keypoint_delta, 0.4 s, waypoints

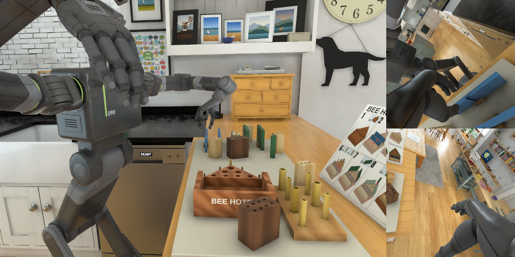R -120 38 398, 0 100 0, 77 0 -64, 96, tips 15 -12 123, 21 106 124, 4 106 125, -13 107 122, -28 104 102. L 55 283 1242, -2 98 -21, 100 0 -7, 26, tips 15 -26 124, 24 -67 126, 6 -67 125, -10 -40 66, -22 -39 60. Base. Camera 404, -1 23 97, 100 2 0

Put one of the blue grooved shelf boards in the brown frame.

R500500500 L500510501505500499496500499t500500500i500500500m500500500r500499500l500500500
